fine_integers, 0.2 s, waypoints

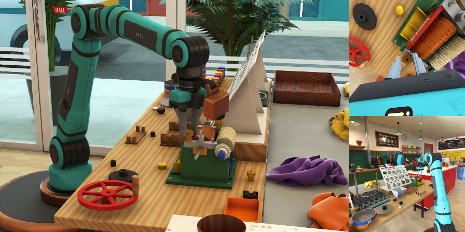R 614 -544 939, 0 0 -100, 68 73 0, 32. Base. Camera 762 -1933 1414, -13 95 -30, 99 14 1
61362,-54435,93879,-11431,-29237,-13,3231,0,0,0

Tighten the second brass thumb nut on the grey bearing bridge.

61402,-54405,93837,-5169,-30954,-11,3231,-2,-1,0
